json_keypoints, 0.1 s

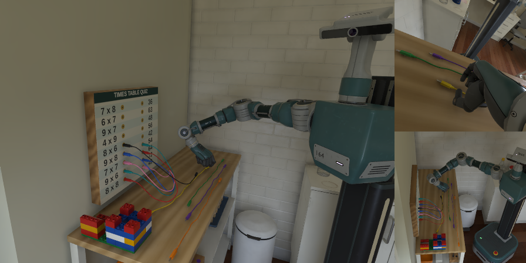R 328 -528 22, -16 -18 -97, -74 67 0, 10, tips 17 29 106, 18 65 108, 7 43 74, -10 40 66, -22 39 59. Base. Camera 667 543 511, -24 -93 -26, -97 24 5
{"arm": {"points": [347.7, -506.7, 138.9, 339.4, -538.5, 22.5, 317.1, -518.3, 22.4], "thumb": [17.2, 28.9, 106.4], "index": [17.6, 64.9, 107.8], "middle": [6.7, 43.2, 73.7], "ring": [-9.8, 40.2, 65.9], "little": [-21.7, 39.1, 59.1]}, "base": [0.0, 0.0, 0.000]}

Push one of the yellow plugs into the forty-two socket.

{"arm": {"points": [343.1, -511.9, 135.5, 335.0, -543.9, 19.1, 312.6, -523.6, 19.0], "thumb": [17.2, 28.9, 106.3], "index": [17.7, 64.9, 107.8], "middle": [6.7, 43.7, 73.4], "ring": [-9.8, 40.3, 65.5], "little": [-21.5, 39.1, 59.1]}}
